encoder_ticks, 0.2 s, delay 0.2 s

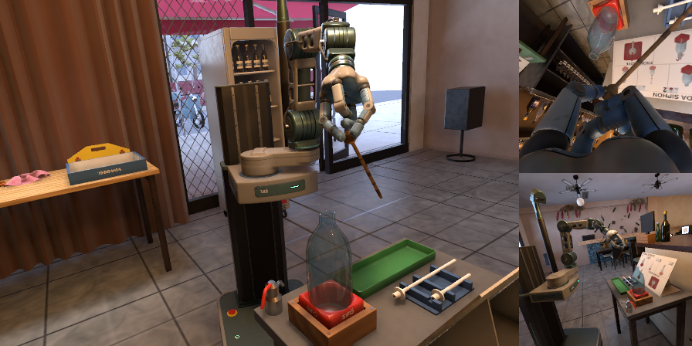R joints -71 67 -2 105 21 35 -60, 590 90 402, 64 -24 -73, 59 76 27, 9, tips 0 -15 158, -12 0 135, 0 13 157, 23 0 98. Torso joints 587. Camera 1227 -229 523, -95 18 -27, 21 97 -9
1239,2809,2024,3246,2284,2443,1362,9,0,-15,158,-12,0,135,0,13,157,23,0,98,587

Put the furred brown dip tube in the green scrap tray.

1236,2859,2108,3227,2172,2532,1515,0,0,-11,157,-14,0,134,0,6,154,24,0,98,587
